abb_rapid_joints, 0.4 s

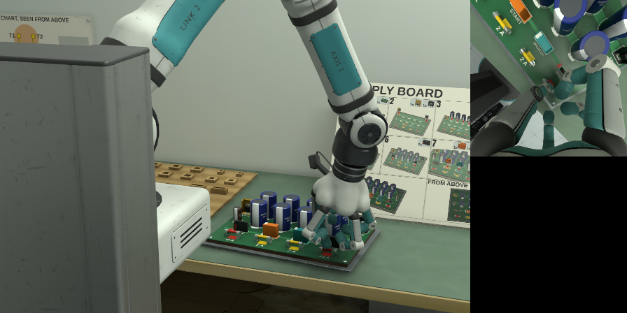R joints 35 36 114 28 36 36, 479 -209 41, 13 25 -96, -7 -96 -26, 20, tips 0 0 146, 25 -8 108, 16 22 108, -16 22 108, -26 -8 108. Torso joints 702. Base. Camera -782 -509 607, 89 34 -30, 35 -94 -1
MoveAbsJ [35.1,35.7,114.4,28.4,35.7,35.9], vmax, fine, tool0;
g_MoveTo 20.2;
Set_thumb [0.0,0.4,146.2];
Set_index [25.4,-8.4,108.2];
Set_middle [15.6,21.9,108.3];
Set_ring [-15.7,22.0,108.5];
Set_little [-25.5,-8.3,108.3];
Set_torso [702.2];
Set_base [0.0,0.0,0.0];

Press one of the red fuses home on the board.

MoveAbsJ [35.0,37.3,114.2,29.2,34.5,34.9], vmax, fine, tool0;
g_MoveTo 20.5;
Set_thumb [0.0,-0.9,146.7];
Set_index [24.9,-8.0,108.9];
Set_middle [16.2,21.7,108.6];
Set_ring [-15.9,21.9,108.6];
Set_little [-25.1,-7.9,108.9];
Set_torso [701.4];
Set_base [0.1,0.1,0.0];
